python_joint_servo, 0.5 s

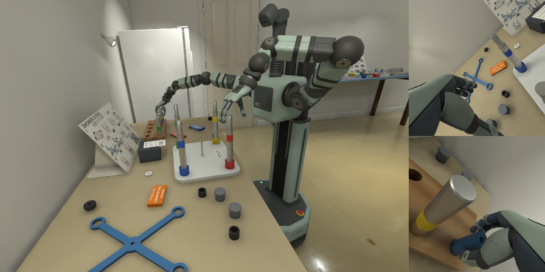R joints 112 57 29 40 32 -22 -54, 539 -671 85, -1 0 -100, 84 -55 -1, 32, tips 13 17 104, 20 62 105, 5 62 105, -9 34 55. L joints 154 47 57 115 71 -11 -25, 473 234 294, 0 0 -100, -100 0 0, 81, tips 13 10 103, 18 -89 104, 3 -89 105, -11 -90 102. Torso joints 594. Base. Camera 857 817 521, -38 -84 -40, -90 43 -5
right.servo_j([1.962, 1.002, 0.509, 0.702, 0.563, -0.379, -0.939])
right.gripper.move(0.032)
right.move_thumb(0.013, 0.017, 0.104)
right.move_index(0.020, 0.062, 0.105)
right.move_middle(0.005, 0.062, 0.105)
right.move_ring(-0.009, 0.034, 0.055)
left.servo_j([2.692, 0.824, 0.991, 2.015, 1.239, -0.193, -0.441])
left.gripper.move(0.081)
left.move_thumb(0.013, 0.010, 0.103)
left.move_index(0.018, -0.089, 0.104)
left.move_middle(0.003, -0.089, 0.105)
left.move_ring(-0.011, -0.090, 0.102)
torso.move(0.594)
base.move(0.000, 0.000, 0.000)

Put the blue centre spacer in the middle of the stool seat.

right.servo_j([1.964, 1.002, 0.509, 0.702, 0.564, -0.378, -0.940])
right.gripper.move(0.005)
right.move_thumb(0.014, 0.032, 0.101)
right.move_index(0.019, 0.052, 0.104)
right.move_middle(0.005, 0.052, 0.103)
right.move_ring(-0.009, 0.034, 0.052)
